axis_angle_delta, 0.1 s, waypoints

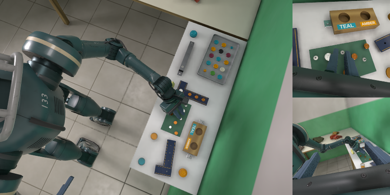R 337 -130 1173, 13 99 -8, 99 -13 -3, 110. L 544 255 839, 60 -27 -75, -40 -91 1, 16. Base. Camera 448 52 1847, -8 21 -97, 92 38 0

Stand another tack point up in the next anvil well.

right position: 0.0 0.0 0.0
left position: 0.9 -0.9 0.0; rotation: -0.66 0.08 -0.74 0.2
base: 0.0 0.0 0.0
